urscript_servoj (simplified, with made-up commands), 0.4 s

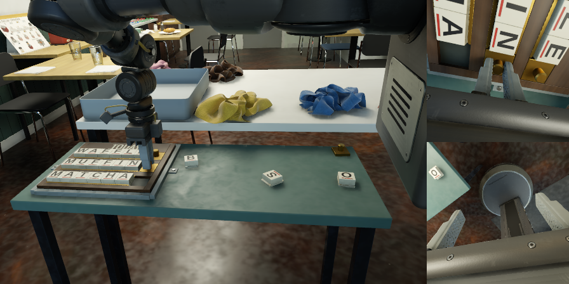R joints 126 13 -91 136 -67 29 -126, 322 -77 330, 0 0 -100, -26 -96 0, 110. L joints 89 77 -118 83 -61 3 12, 391 643 36, 1 0 -100, 99 10 1, 17. Torso joints 692. Base. Camera -294 274 437, 87 24 -42, 25 -97 -5
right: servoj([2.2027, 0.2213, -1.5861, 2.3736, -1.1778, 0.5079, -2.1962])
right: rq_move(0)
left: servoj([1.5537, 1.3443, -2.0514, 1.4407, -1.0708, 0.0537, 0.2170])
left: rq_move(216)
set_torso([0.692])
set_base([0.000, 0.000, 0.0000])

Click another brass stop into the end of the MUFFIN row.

right: servoj([2.2024, 0.2205, -1.5858, 2.3751, -1.1774, 0.5070, -2.1941])
left: servoj([1.5535, 1.3416, -2.0502, 1.4318, -1.0742, 0.0671, 0.2115])
left: rq_move(184)
